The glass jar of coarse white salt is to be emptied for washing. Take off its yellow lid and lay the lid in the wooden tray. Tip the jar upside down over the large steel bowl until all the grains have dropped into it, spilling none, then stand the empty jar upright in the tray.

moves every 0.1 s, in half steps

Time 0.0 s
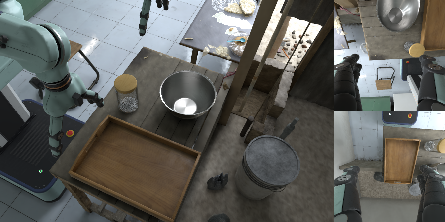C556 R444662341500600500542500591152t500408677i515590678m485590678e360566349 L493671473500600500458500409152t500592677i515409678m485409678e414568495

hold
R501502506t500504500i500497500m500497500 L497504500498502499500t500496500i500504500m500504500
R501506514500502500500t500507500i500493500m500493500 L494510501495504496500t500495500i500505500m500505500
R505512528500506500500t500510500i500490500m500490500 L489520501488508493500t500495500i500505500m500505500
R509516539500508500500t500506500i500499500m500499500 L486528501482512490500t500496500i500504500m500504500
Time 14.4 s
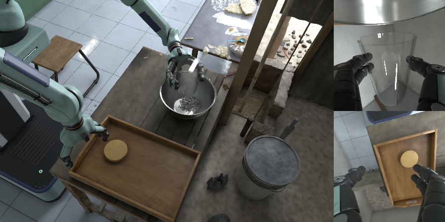C556 R437721350500600500565500576124t500425676i515572678m485573678e379584349 L531717430526500403596495526088t500556676i515446678m485445678e448657502

L502498501
L500498500500500500500
hold
hold
L498496496502500491500
L496494489507500480500
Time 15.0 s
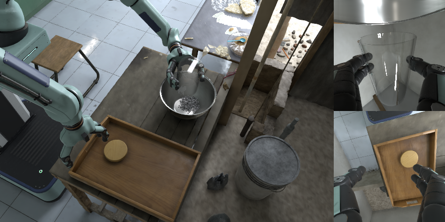C556 R437721350500600500565500576124t500425676i515572678m485573678e379584349 L531717430526500404596494526088t500556676i515446678m485445678e448657502

L492492478511502465500
L490490468514502455500
L487490463518502444500
L486488460520502436500
L486486457522502433500
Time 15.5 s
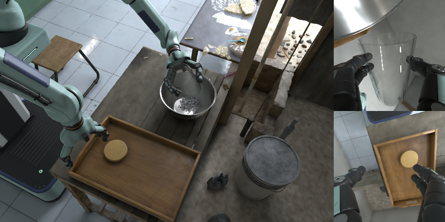C556 R437721350500600500565500576124t500425676i515572678m485573678e379584349 L529715421525502403584449521088t500556676i515446678m485445678e448653502

L484488453522504433500
L484488453522504433500
L483492452521504434500
L483494449520504433500e498496506
L482496446520506433500
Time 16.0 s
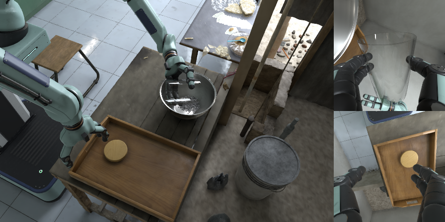C556 R437721350500600500565500576124t500425676i515572678m485573678e379584349 L525713410525506403543410506088t500556676i515446678m485445678e448649503

L481496445521506434500
L479498441521508434500
L479500438521508434500
L479502438520508433500
L479500438520508433500
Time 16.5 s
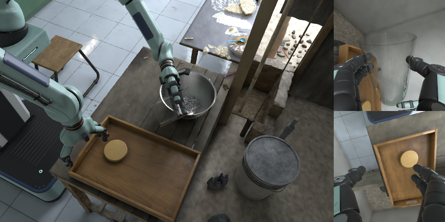C556 R437721350500600500565500576124t500425676i515572678m485573678e379584349 L520714392523510403475404484088t500556676i515446678m485445678e449650501

L479502438521506434500
L479506435521506434500
L477512434521508434500
L477520428521510434500
L473530423521510434500
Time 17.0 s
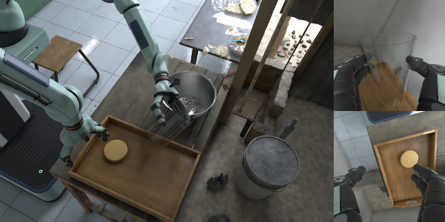C556 R437721350500600500565500576124t500425676i515572678m485573678e379584349 L514717375524514404423442473088t500556676i515446678m485445678e449657496

L473542417521510434500
L473552417519510437500
L475560424516508446500
L480568439513506456500
L487570463509504474500
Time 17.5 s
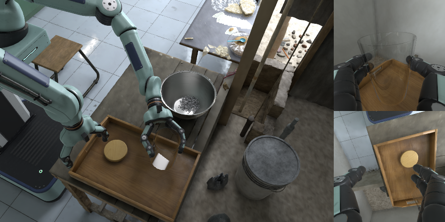C556 R437721350500600500565500576124t500425676i515572678m485573678e379584349 L508732354524517404403494475088t500556676i515446678m485445678e446676483

L493570484505502488500
L497560497
L497548500
L500532500
L502522501
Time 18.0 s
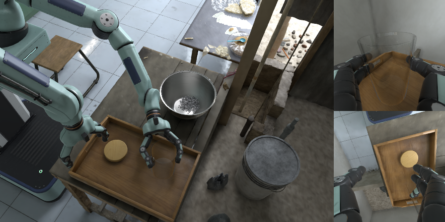C556 R437721350500600500565500576124t500425676i515572678m485573678e379584349 L507747352524517404403500476088t500556676i515446678m485445678e443685475

hold
L499504502
hold
hold
L502504501500500500500t500487500i500512500m500512500
L502502501t500499500i500501500m500500501
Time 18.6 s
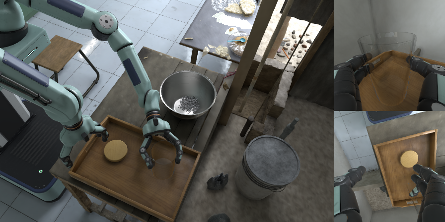C556 R437721350500600500565500576124t500425676i515572678m485573678e379584349 L507748352524517404403500476089t500557676i515446678m485445678e442686475

Lt500501500i500499500m500499500
hold
Lt500501500i500499500m500500499
Lm500499500
Lt500504500i500495500m500495500
L499498502t500508500i500492500m500491500
L497494513t500511501i500490500m500489500
L493490528t500510501i500489500m500489500
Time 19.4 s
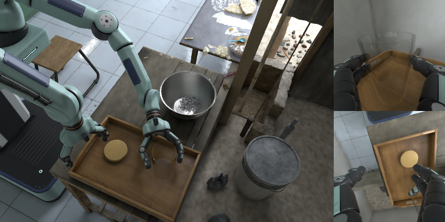C556 R437721350500600500565500576124t500425676i515572678m485573678e379584349 L506747353524517404403500476108t500566676i515437678m485435678e443686476

L488486552t500511501i500489500m500490500
L484480570t500509500i500489500m500489500
L480468583t500509500i500489500m500490500
L478458583t500508500m500494500
L479452579t500505500
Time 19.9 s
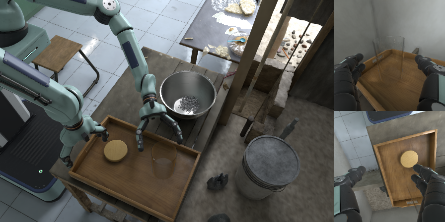C556 R437721350500600500565500576124t500425676i515572678m485573678e379584349 L502741371525518405403500475139t500581677i515420678m485420678e442681499

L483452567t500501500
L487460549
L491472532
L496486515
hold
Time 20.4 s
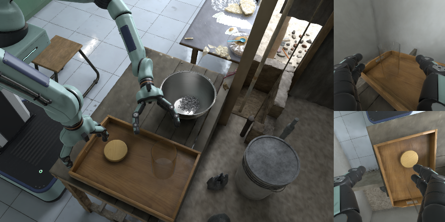C556 R437721350500600500565500576124t500425676i515572678m485573678e379584349 L499732383524518405403500475141t500582677i515419678m485419678e441674513

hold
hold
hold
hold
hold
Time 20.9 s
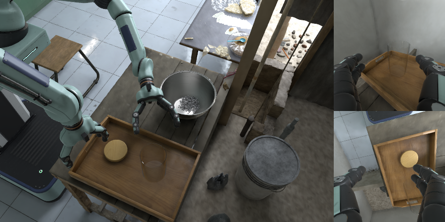C556 R437721350500600500565500576124t500425676i515572678m485573678e379584349 L499732383524517404403500476141t500582677i515419678m485419678e441674513

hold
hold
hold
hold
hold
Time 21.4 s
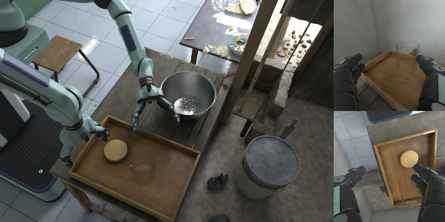C556 R437721350500600500565500576124t500425676i515572678m485573678e379584349 L499732383524517404403500476141t500582677i515419678m485419678e441674513

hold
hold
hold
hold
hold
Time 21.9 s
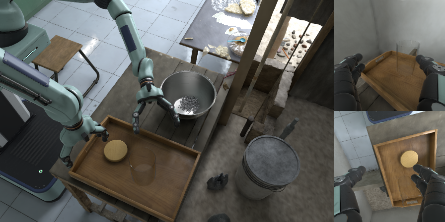C556 R437721350500600500565500576124t500425676i515572678m485573678e379584349 L499732383524517404403500476141t500582677i515419678m485419678e441674513

done
